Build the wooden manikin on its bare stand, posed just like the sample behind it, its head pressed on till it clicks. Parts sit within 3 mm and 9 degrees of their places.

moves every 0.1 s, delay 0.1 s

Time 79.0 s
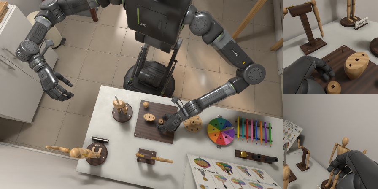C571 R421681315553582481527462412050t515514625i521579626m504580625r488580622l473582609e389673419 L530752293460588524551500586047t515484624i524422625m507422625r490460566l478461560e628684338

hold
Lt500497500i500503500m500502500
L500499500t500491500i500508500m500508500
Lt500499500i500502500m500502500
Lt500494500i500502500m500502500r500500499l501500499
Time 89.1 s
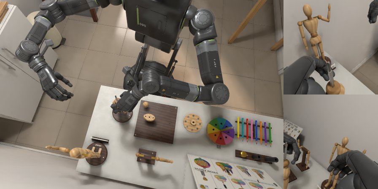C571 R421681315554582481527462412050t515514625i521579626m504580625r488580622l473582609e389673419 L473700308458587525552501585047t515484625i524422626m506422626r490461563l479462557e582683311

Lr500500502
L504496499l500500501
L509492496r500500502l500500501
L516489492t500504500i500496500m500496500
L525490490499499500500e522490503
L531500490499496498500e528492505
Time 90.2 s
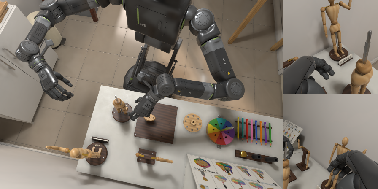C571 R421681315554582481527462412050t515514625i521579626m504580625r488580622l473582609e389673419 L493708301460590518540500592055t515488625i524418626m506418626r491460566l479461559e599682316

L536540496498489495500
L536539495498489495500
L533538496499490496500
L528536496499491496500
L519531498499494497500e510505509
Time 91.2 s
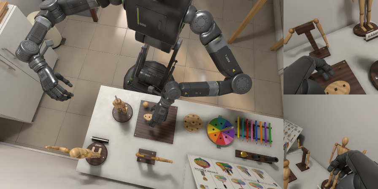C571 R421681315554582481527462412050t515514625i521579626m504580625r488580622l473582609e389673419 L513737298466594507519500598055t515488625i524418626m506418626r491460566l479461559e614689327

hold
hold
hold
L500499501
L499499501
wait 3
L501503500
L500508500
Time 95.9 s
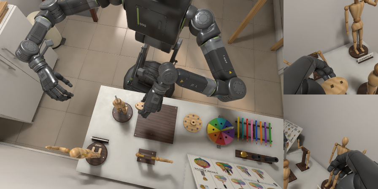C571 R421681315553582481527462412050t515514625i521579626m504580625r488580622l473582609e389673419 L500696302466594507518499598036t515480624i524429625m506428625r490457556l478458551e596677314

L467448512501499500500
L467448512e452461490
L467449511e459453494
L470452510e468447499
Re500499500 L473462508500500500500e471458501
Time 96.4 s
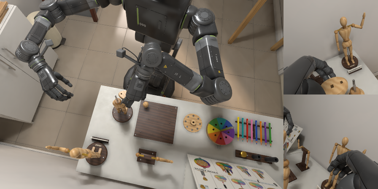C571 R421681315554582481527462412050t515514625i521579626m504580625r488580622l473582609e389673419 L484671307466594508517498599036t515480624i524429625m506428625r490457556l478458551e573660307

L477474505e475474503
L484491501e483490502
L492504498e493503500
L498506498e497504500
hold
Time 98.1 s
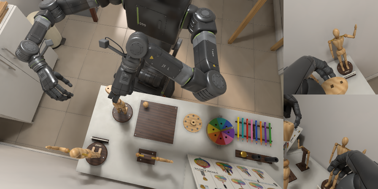C571 R421681315554582481527462412050t515514625i521579626m504580625r488580622l473582609e389672420 L473663308466594508517498599036t515480624i524429625m506428625r490457556l478458551e563650308

L501502500
L502502501
L502502501
L502502500
L502502500
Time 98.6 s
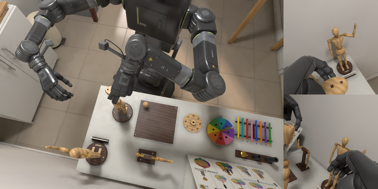C571 R421681315554582481527462412050t515514625i521579626m504580625r488580622l473582609e389672420 L472665308467594508517498598036t515480624i524429625m506428625r490457556l478458551e563651308

L502503500
L501502501
L501501501
hold
hold
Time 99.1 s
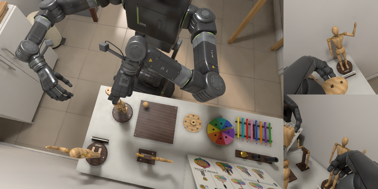C571 R421681315554582481527462412050t515514625i521579626m504580625r488580622l473582609e389672420 L472667308466594508517498598036t515480624i524429625m506428625r490457556l478458551e563652307

hold
L502503500
L502507500
L502511500
L502513501
L501519501
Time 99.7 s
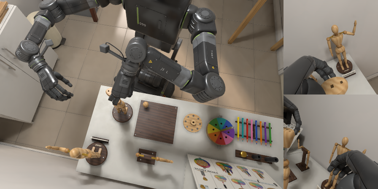C571 R421681315554582481527462412050t515514625i521579626m504580625r488580622l473582609e389672420 L473670308467594508517498598036t515480624i524429625m506428625r490457556l478458551e564654307

L501526501
L502528501
L502526500
L502519500
L502512500
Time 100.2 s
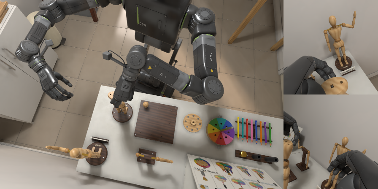C571 R421681315554582481527462412050t515514625i521579626m504580625r488580622l473582609e389672420 L472681308466594508517498598036t515480624i524429625m506428625r490457556l478458551e565661307

L502505501
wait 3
Lt500496500i499503500m500502500
Lt499500500i500501500m500501500
Lt500501500i500499500m500499500
Lt500501500i500498500m500498500
Lt500502500i500497500m500497500
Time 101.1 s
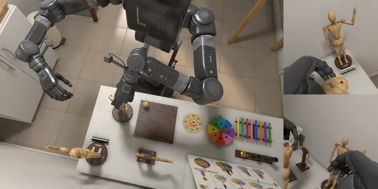C571 R421681315554582481527462412050t515514625i521579626m504580625r488580622l473582609e389672420 L473685308466594508517498599040t515481624i524427626m506427625r490457556l478458551e566663307

Lt500503500i500497500m500497500
Lt500507500i500492500m500492500r500501504l500501503
Lt500505500
Lt500504500r500502507l501502506
Ll501501503
Lr500500504l500500502
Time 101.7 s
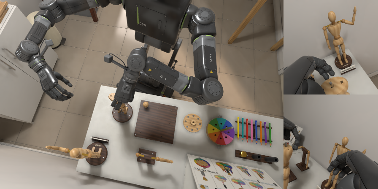C571 R421681315554582481527462412050t515514625i521579626m504580625r488580622l473582609e389672420 L473685308466594508517498599054t515487624i524419626m506418625r490459560l478460554e566663307

Lr500500502l500500502
L502495500r500500502e499494500
L505488500e503490499
L511481496500500499500t500494500i500506500m500506500r500501502l501500502
L519479492499500497500t500489500i500511500m500511500
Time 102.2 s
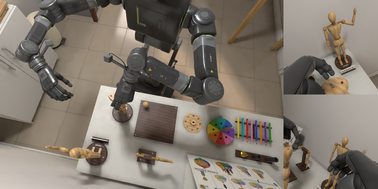C571 R421682315554582481527462412050t515514625i521579626m504580625r488580622l473582609e389673419 L473684308467594508517498599055t515488624i524419626m506418625r490459565l478461558e566661307

L528487485499499493500t500496500i499502500m500502500r500500501
L536501478498499488500i500502500m500501500
L540513472498499484500t500497500i500503500m500503500
L542519469497499483500t500497500
L540521467497499483500t500496500
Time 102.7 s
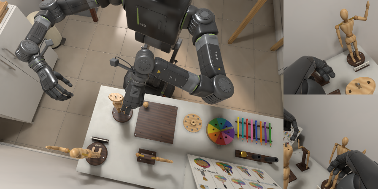C571 R421681315554582481527462412050t515514625i521579626m504580625r488580622l473582609e389673419 L487681300480598505516498599042t515482624i524426626m506425625r490460566l479460559e575657307

L538521465497500483500i500502500e519498503
L534521462497500483500t500494499i499504499m500503499r500500498l500500499
L531520459497499483500t500501500i500500499m500501500r500500499l500501500
L527522457497499483500t500499500i500499500
L524521454497499483500m500499500r500500501l500500501
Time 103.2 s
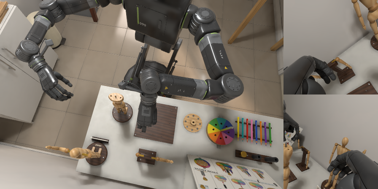C571 R421681315554582481527462412050t515514625i521579626m504580625r488580622l473582609e389672420 L505691282508600501515498599030t515476624i523432625m506430625r490460565l479461559e583658308

L522521454497499484500
L521521453497499484500
L521521454496500484500
L521522453496500484500
L519523456496500485500e482504498
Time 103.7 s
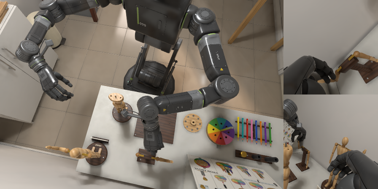C571 R421681315554582481527462412050t515514625i521579626m504580625r488580622l473582609e389672420 L517702259536593497512498599033t515477624i524429626m506429625r490460566l478461560e579659308

L517523462497499487500
L512521473497500490500
L506519487
L501515497
hold
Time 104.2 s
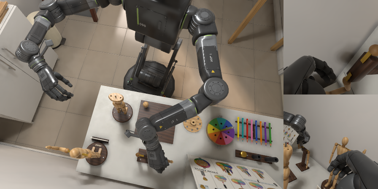C571 R421681315554582481527462412050t515514625i521579626m504580625r488580622l473582609e389673420 L524713242554584494512499599033t515477624i524429626m506429625r490460566l478461560e572662307

L500502501
hold
hold
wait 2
L500499502
hold
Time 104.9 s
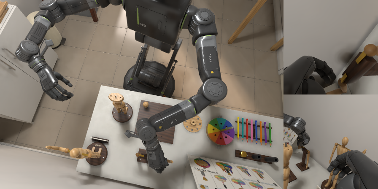C571 R421681315554582481527462412050t515514625i521579626m504580625r488580622l473582609e389673420 L524715242553584494512500599033t515477624i524429626m506429625r490460566l478461560e571664307

hold
hold
L501503500
L500508500500500501500
L500511501
L500511501
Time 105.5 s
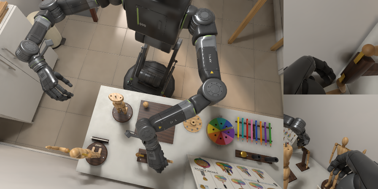C571 R421681315554582481527462412050t515514625i521579626m504580625r488580622l473582609e389673420 L524716242553585494512500599033t515477624i524429626m506429625r490460566l478461560e571665307

L501511501
L501509501
L501505501
hold
hold
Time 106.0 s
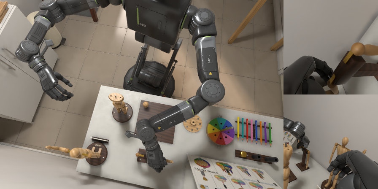C571 R421681315554582481527462412050t515514625i521579626m504580625r488580622l473582609e389673420 L524721243552585494512500599033t515477624i524429626m506429625r490460566l478461560e571667307

Lt500498500i500503500m500502500
Lt500492500i500509500m500508500
Lt500489500i500513500m500511500
Lt500489500i500506500m500511500
Lt500497500i500506499m500505500
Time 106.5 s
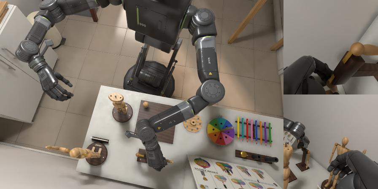C571 R421681315554582481527462412050t515514625i521579626m504580625r488580622l473582609e389673420 L524722243552585494512500599016t515469624i524439626m506438625r490460566l478461560e571667307

Lt500501500i500502499m500501500
Lt500496499i499505499m500501499r500500499l500500499
Lt501490497i499505499m500503498r500500497l501500497
hold
Lt501490497i499505499m500504499r500500497
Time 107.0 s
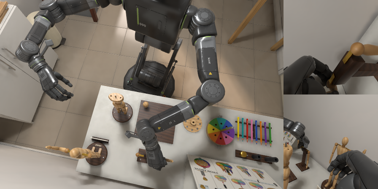C571 R421681315554582481527462412050t515514625i521579626m504580625r488580622l473582609e389673420 L524722243552585494512500599010t515466624i524442626m506441625r490460564l479461558e571667307

L501499500500500501500i499506498r500500497l501500497
L502499500501500503500
L502498500502500506500m500504498r500500497
L502498501502500508500r500500497l500500498
L503497501502500509500
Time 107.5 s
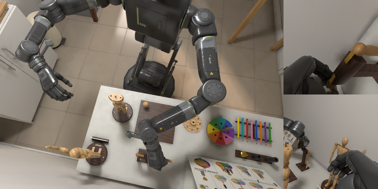C571 R421681315554582481527462412050t515514625i521579626m504580625r488580622l473582609e389673420 L524721242548587495512499599010t515466624i524442625m506441625r490460560l479461555e572667307

L502495501501500506500r500499497l500500498
L501492500
L501491500e499493499
L501491501r500499499l500499499
L501494501
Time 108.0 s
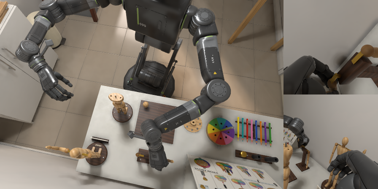C571 R421681315554582481527462412050t515514625i521579626m504580625r488580622l473582609e389673420 L524719242543590496512499599010t515466624i524442625m506441624r490459557l479461552e576666308

hold
Lr499499499l500499499
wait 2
L501497501500500503500
L502494501501499505500
L502489501501499505500
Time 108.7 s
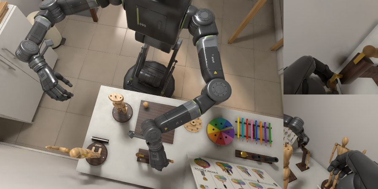C571 R421681315554582481527462412050t515514625i521579626m504580625r488580622l473582609e389673420 L524718242542591496512499599010t515466624i524442625m506441624r490458556l478459551e576665307

L501486501500500503500
L497484504500505501500
L493484508499509500500
L488486512499514499500
L486489515499518499500
